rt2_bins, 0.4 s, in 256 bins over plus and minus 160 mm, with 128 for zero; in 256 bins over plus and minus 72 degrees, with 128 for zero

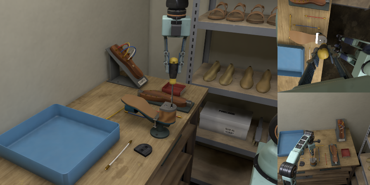R 435 -171 312, -1 0 -100, -93 -38 1, 31. Base. Camera 127 677 657, 42 -79 -45, -88 -47 0

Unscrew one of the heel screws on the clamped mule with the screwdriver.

0 128 127 133 128 128 75 216 128 128 128
